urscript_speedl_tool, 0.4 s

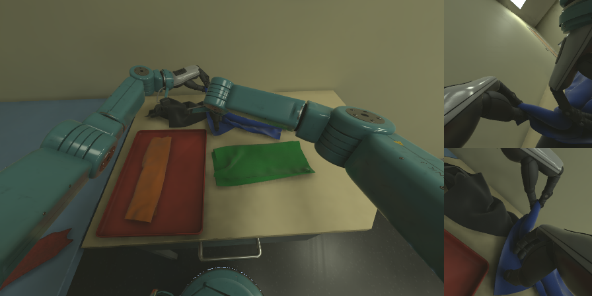R -19 422 457, -1 100 4, 3 -4 100, 34, tips 15 20 125, 21 70 125, 4 69 125. L -57 344 559, 58 76 29, -64 65 -41, 0, tips 14 -43 125, 22 -49 125, 5 -50 127. Base. Head 0 52. Camera 1238, 0 78 62, 100 0 0

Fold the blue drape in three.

speedl(in_tool([0.001, -0.001, -0.004, -0.14, 0.01, 0.00]), a=5) # right
rq_move(166) # right
set_thumb([0.002, 0.007, 0.001]) # right
set_index([0.000, 0.000, 0.000]) # right
set_middle([0.000, 0.000, 0.000]) # right
speedl(in_tool([0.000, 0.000, 0.000, 0.00, 0.00, 0.00]), a=5) # left
rq_move(255) # left
set_thumb([0.000, 0.000, 0.000]) # left
set_index([0.000, 0.000, 0.000]) # left
set_middle([0.000, 0.000, 0.000]) # left
set_base([0.000, 0.000, 0.000])
set_head([0.00, 0.00])
